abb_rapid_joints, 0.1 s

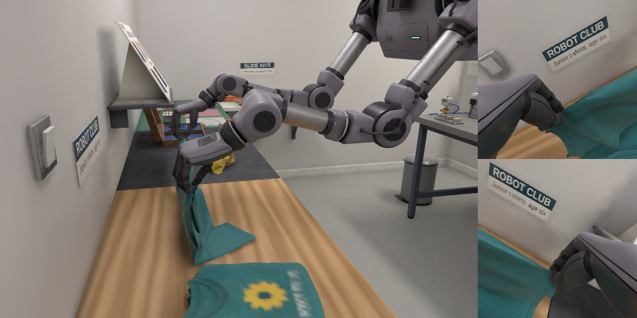R joints 30 -2 76 7 -54 1, 697 -219 198, 25 17 -95, 97 0 26, 0, tips 14 37 124, 21 52 126, 5 52 126, -11 47 122, -28 49 109. L joints 30 -3 76 8 -54 0, 699 208 199, 26 -19 -95, -96 1 -26, 1, tips 15 -35 125, 21 -52 126, 5 -52 126, -11 -48 122, -28 -49 109. Torso joints 566. Base. Camera 732 987 501, -18 -94 -31, -98 19 -1
T_ROB_R: MoveAbsJ [30.2,-2.4,76.0,6.9,-54.1,1.1], vmax, fine, tool0;
T_ROB_R: g_MoveTo 0.0;
T_ROB_R: Set_thumb [14.4,37.3,124.5];
T_ROB_R: Set_index [20.8,51.8,126.0];
T_ROB_R: Set_middle [5.0,51.8,126.1];
T_ROB_R: Set_ring [-10.8,47.3,122.1];
T_ROB_R: Set_little [-28.4,48.7,108.8];
T_ROB_L: MoveAbsJ [30.4,-3.1,75.8,7.5,-53.8,0.5], vmax, fine, tool0;
T_ROB_L: g_MoveTo 1.4;
T_ROB_L: Set_thumb [15.2,-35.5,125.5];
T_ROB_L: Set_index [20.8,-52.0,126.1];
T_ROB_L: Set_middle [5.0,-51.8,126.0];
T_ROB_L: Set_ring [-10.8,-48.2,121.9];
T_ROB_L: Set_little [-28.4,-48.7,108.8];
Set_torso [566.0];
Set_base [0.0,0.0,0.0];

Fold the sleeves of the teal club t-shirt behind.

T_ROB_R: MoveAbsJ [30.1,-2.4,76.2,6.9,-54.1,1.1], vmax, fine, tool0;
T_ROB_R: Set_thumb [18.6,68.7,108.7];
T_ROB_R: Set_index [19.6,32.5,117.3];
T_ROB_R: Set_middle [5.0,41.1,120.4];
T_ROB_R: Set_ring [-10.4,47.9,122.0];
T_ROB_L: MoveAbsJ [30.3,-3.2,75.9,7.5,-53.8,0.5], vmax, fine, tool0;
T_ROB_L: g_MoveTo 0.0;
T_ROB_L: Set_thumb [19.3,-71.5,108.6];
T_ROB_L: Set_index [18.9,-31.7,117.3];
T_ROB_L: Set_middle [5.0,-41.0,120.2];
T_ROB_L: Set_ring [-10.3,-47.4,122.0];
Set_base [0.1,-0.2,0.0];
